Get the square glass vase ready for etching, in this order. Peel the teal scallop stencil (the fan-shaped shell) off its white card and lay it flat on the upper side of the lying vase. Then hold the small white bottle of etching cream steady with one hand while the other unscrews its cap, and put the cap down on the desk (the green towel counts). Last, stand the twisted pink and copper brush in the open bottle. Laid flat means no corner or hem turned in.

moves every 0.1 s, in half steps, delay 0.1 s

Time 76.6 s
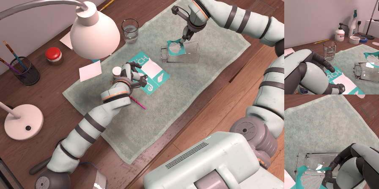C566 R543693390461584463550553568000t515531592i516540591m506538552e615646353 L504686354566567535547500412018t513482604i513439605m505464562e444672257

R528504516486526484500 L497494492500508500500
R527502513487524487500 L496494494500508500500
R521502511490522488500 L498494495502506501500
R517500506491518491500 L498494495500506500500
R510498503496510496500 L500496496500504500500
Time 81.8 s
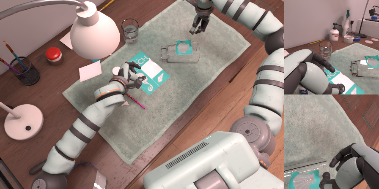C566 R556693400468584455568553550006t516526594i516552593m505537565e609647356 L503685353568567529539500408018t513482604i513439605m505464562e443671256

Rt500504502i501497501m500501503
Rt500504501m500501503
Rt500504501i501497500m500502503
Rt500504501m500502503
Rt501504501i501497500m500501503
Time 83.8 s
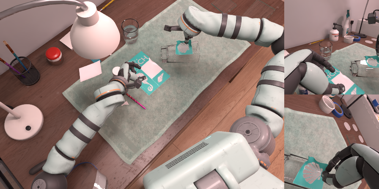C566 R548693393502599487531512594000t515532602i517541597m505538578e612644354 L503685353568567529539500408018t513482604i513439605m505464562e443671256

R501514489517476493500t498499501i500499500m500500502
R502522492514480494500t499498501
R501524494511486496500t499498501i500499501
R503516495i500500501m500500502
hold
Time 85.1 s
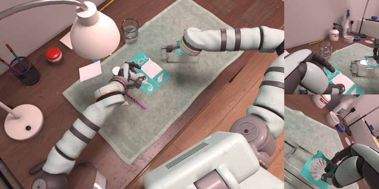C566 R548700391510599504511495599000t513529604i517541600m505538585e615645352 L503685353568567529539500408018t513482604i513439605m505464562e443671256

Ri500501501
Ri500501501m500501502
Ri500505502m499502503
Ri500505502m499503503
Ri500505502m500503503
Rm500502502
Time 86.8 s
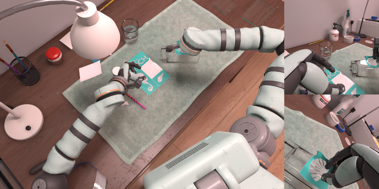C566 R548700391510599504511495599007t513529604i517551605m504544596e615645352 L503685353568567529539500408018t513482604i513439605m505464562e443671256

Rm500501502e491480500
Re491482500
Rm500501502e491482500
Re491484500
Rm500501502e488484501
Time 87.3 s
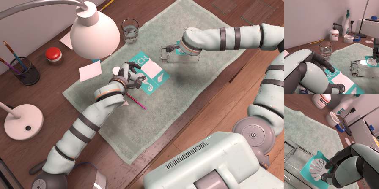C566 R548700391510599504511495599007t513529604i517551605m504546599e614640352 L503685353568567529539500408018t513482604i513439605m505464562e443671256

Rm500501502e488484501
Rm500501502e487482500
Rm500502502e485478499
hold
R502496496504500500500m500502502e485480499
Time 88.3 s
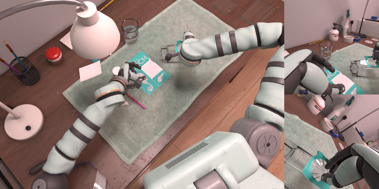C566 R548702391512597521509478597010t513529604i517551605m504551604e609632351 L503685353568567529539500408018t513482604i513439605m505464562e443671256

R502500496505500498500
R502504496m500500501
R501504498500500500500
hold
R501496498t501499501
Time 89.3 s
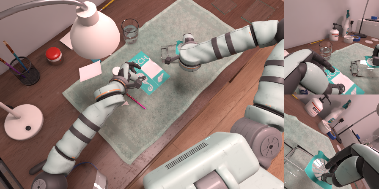C566 R548702391512596526509473596010t513529605i517551605m504551605e605627351 L503685353568567529539500408018t513482604i513439605m505464562e443671256

R503498499495500502500
R503500499487500503500t501498500
R502500501481502502500t501497500
R502500501479502503500e511514501
R502500501481502502500t500496500
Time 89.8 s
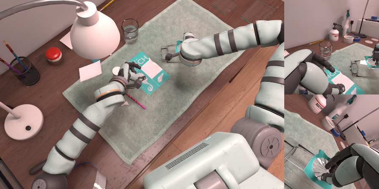C566 R548703391511598515510484598010t513529605i517551605m504551605e607628351 L503685353568567529539500408018t513482604i513439605m505464562e443671256

R502500501486502502500
Rt499497500
R502498496
Rt499499501
Rt500501501
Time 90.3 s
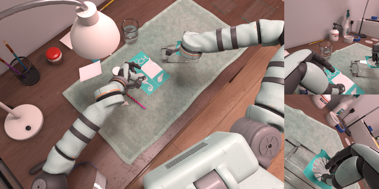C566 R548703392510599507511492599011t513528604i517551605m504551605e609630350 L503685353568567529539500408018t513482604i513439605m505464562e443671256

Rt500502501i500503500m500503500
hold
Ri500505501
Ri500506501m500503500
Rt500499500i500506501m500503500
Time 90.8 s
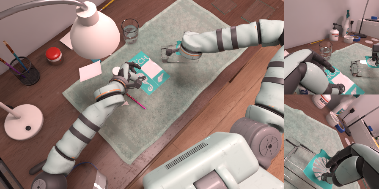C566 R548703391510599507511492599013t513529605i517555606m504554605e609630350 L503685353568567529539500408018t513482604i513439605m505464562e443671256

Ri500505501m500504500
Rt500497499i500505500m500504500
Ri500505500m500504500
Rt500496500i500504500m500504500
Rt500498500i500505500m500505500
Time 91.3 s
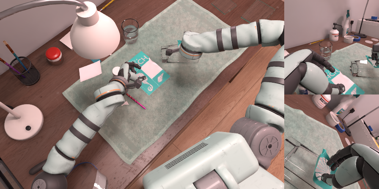C566 R548703391510599507511492599020t513528604i517562606m504559605e609630350 L503685353568567529539500408018t513482604i513439605m505464562e443671256

Rt500501500i500505500m500505501
Rt501503500i500505500m500505501
Rt501504500i500505500m500505500
Ri500505500m500504500
Rt500504500i500505499m500504500
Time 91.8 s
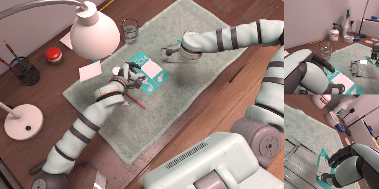C566 R548703391510599507511492599026t513530604i517569606m504567606e609630350 L503685353568567529539500408018t513482604i513439605m505464562e443671256

R501498498498500499500i500504499m500504500e497508505
R501500498497502501500i500504499m500504500
R503500499497502501500t499500500i500504500m500504500
R503498499496500500500t499496500m500504499
R500498500496500500500m500504499e498508504
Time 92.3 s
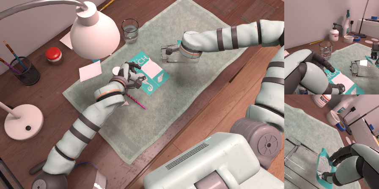C566 R549703391510599504512495599030t513531604i518575605m503572606e610631351 L503685352568567529539500408018t513482604i513439605m505464562e443671256

R500500500496500500500t499496500m500504499
R501498498496500500500t499496500
R501498498497500501500t500497500m500501500
R501498498497500501500t501499500
R502498496496500500500t502502500
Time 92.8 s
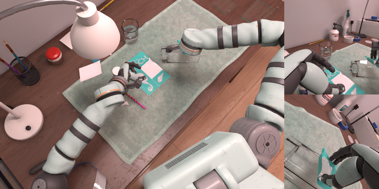C566 R548703392509600500512499599036t512528604i518576606m503576605e610633351 L503685353568567529539500408018t513482604i513439605m505464562e443671256

R501498498496500500500t502505499
R501498498496500500500t502507499
Rt502508498
Rt500502500
Rt499497501
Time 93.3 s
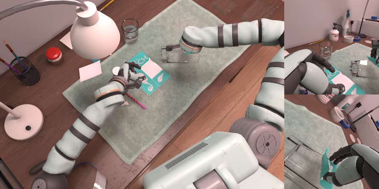C566 R549704392509600497512502599030t514535602i518576606m504577605e610633351 L503685353568567529539500408018t513482604i513439605m505464562e443671256

hold
Rt499496501
hold
hold
R500498496512500499500
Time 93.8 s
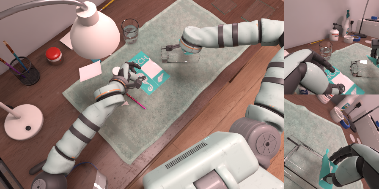C566 R549704392509600497512502599033t514532603i518576606m504577605e610633351 L503685353568567529539500408018t513482604i513439605m505464562e443671256

R501496494523500498500
R501494494523498498500
R501494494519498498500t499498500e497508505
R502492496
R502490496504500500500
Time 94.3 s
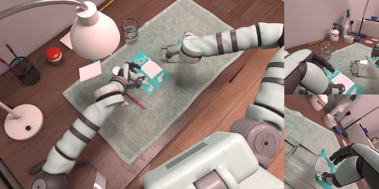C566 R549703391511599513511486598034t513530604i518576606m503576605e610634351 L503685353568567529539500408018t513482604i513439605m505464562e443671256

hold
hold
R499484497498508504500
R498474499496518507500
R496478498496526509500
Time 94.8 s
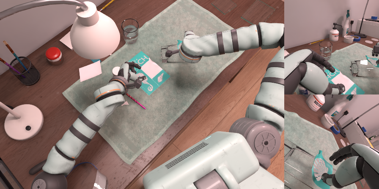C566 R549700391509599513516486598035t513529604i518576606m503576605e611634351 L503685353568567529539500408018t513482604i513439605m505464562e443671256

R494486499496532509500
R492490498495534511500
R492492498492534512500
R494492499492532512500
R494492499495532511500
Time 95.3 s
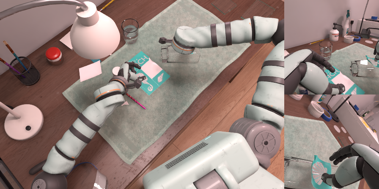C566 R547698392502600505546495589035t513529603i518576606m503576605e605632353 L503685353568567529539500408018t513482604i513439605m505464562e443671256

R492492498495534511500
R494494499495534511500
R494494499496532512500
R494494499495532513500
R498494499495534513500
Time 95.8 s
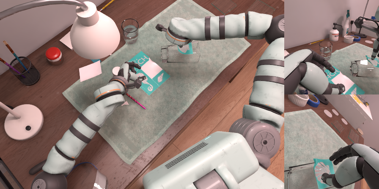C566 R544697392491600501572506570035t513529603i518576606m503576605e601631354 L503685353568567529539500408018t513482604i513439605m505464562e443671256

R498496499496534512500
R498496499496532512500
R498496499497532514500
R501496498497532514500
R501496498498532513500
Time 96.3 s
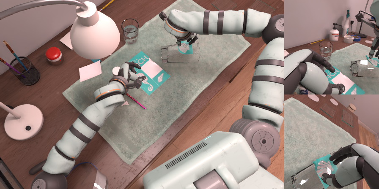C566 R543697392479598502588518543035t513529603i518576606m503576605e599632355 L503685353568567529539500408018t513482604i513439605m505464562e443671256

R500498500498532513500
R498500499498530513500
R501506498497524510500
R501510498498518508500
R501506498
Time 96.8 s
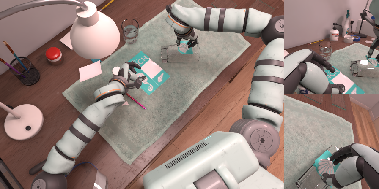C566 R543699393469595507594529517035t513529603i518576606m503576605e600634356 L503685353568567529539500408018t513482604i513439605m505464562e443671256

hold
hold
R502494496
R506494496
R508496497
R508498497
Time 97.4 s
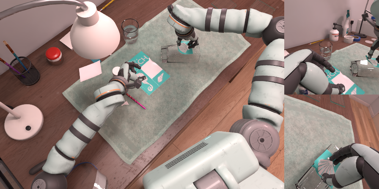C566 R544699393468595507594530515035t513529603i518576606m503576605e601634355 L503685353568567529539500408018t513482604i513439605m505464562e443671256

R504500497501500498500
R501500498501500494500
R499500497501500489500
R496502496503500486500
R496502496505500482500e458492508
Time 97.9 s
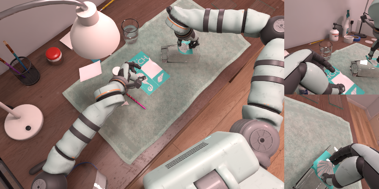C566 R544700393474596508596524515035t513529603i518576606m503576605e599634356 L503685353568567529539500408018t513482604i513439605m505464562e443671256

R496502496503500481500m500501501
R497504496502500483500m500502501
R497504496502500483500
hold
Rm499503500
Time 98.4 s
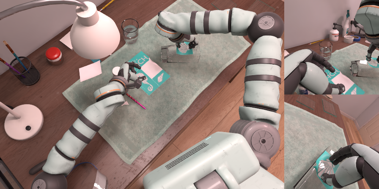C566 R544702393490599510598508516035t513529603i518576606m504576605e590632357 L503685353568567529539500408018t513482604i513439605m505464562e443671256

Rm499504500
hold
Rt500493501
Rt501493501m499504500
Rt500493501m500504500
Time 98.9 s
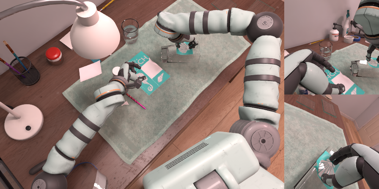C566 R544702393491599510598508516038t513527604i518576606m503577605e589632357 L503685353568567529539500408018t513482604i513439605m505464562e443671256

Rt500494501
Rt499494500
Rt500496500
Rm500503500
hold
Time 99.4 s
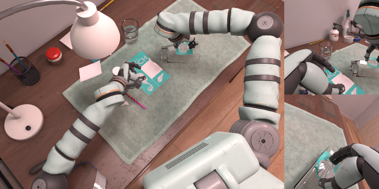C566 R544702393491599510598508516046t513518605i518576606m503577605e589632357 L503685353568567529539500408018t513482604i513439605m505464562e443671256

Rm500502501
Rm500501501
hold
Rm500501501
hold
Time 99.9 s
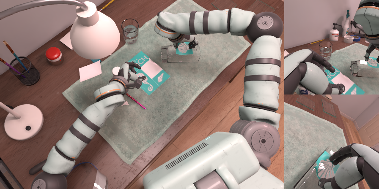C566 R544702393491599510598508516046t513518605i518576606m504576605e589632357 L503685353568567529539500408018t513482604i513439605m505464562e443671256

Rm499502500
R503498499500500509500
R506496501498500517500m499502499
R506494501498500521500
R507494499497500523500m500503500
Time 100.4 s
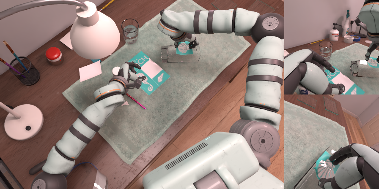C566 R544701393483598509598515516046t513518605i518576606m503576605e592633357 L503685353568567529539500408018t513482604i513439605m505464562e443671256

R505494498497500519500m501503500
R503494499499500515500m502502501
R501496498499500511500m502501501
Rm502500501
R501498498m501499501
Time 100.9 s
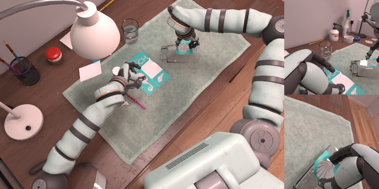C566 R545700393470595508595528515046t513518605i518576606m504576605e600634356 L503685353568567529539500408018t513482604i513439605m505464562e443671256

Rm500499501
Rt500501500m498499501
Rt500508500m497500501
Rm497501501
Rm498502501
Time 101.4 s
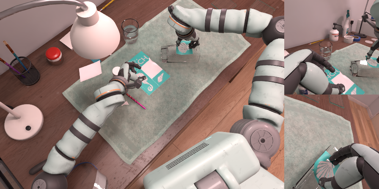C566 R545700393470595508595528515042t513522605i518576606m503575605e600634355 L503685353568567529539500408018t513482604i513439605m505464562e443671256

Rm499503500
Rm501504500
Rm503505500
Rm503505500
Rm503505500
